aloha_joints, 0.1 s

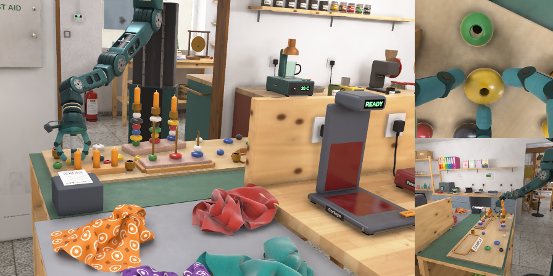R joints 15 53 31 30 -55 130, 674 -115 36, -1 0 -100, -91 -40 1, 48, tips 0 -32 152, 28 16 153, -28 16 153. Torso joints 735. Base. Camera 2102 446 525, -96 -7 -26, -9 99 6
[0.264, 0.922, 0.537, 0.516, -0.953, 2.268, 0.33, 0.000, -0.032, 0.152, 0.028, 0.016, 0.153, -0.028, 0.016, 0.153, 0.735, 0.000, 0.000, 0.000]

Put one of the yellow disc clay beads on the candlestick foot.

[0.264, 0.933, 0.488, 0.531, -0.920, 2.244, 0.26, 0.000, -0.027, 0.152, 0.023, 0.013, 0.153, -0.023, 0.013, 0.153, 0.735, 0.000, 0.000, 0.000]
